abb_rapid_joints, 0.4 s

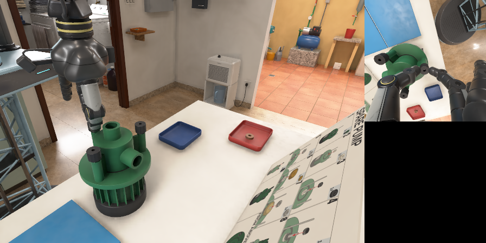R joints 59 29 62 123 -32 49 -120, 557 -63 210, -4 3 -100, -80 60 5, 18, tips 0 -23 175, 30 118 163, 0 18 178, -30 118 163. Torso joints 565. Base. Camera 896 -412 467, -29 81 -51, 94 35 3
MoveAbsJ [58.7,29.1,61.7,123.4,-32.3,49.2,-119.7], vmax, fine, tool0;
g_MoveTo 18.2;
Set_thumb [0.0,-23.5,175.2];
Set_index [30.3,117.7,162.8];
Set_middle [0.0,18.1,177.5];
Set_ring [-30.3,117.9,162.8];
Set_torso [564.9];
Set_base [0.0,0.0,0.0];

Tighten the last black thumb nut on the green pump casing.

MoveAbsJ [53.0,23.8,52.4,124.2,-23.3,44.1,-89.5], vmax, fine, tool0;
g_MoveTo 3.4;
Set_thumb [0.0,-13.1,171.6];
Set_index [30.3,104.7,171.6];
Set_middle [0.0,1.2,170.7];
Set_ring [-30.3,104.9,171.5];
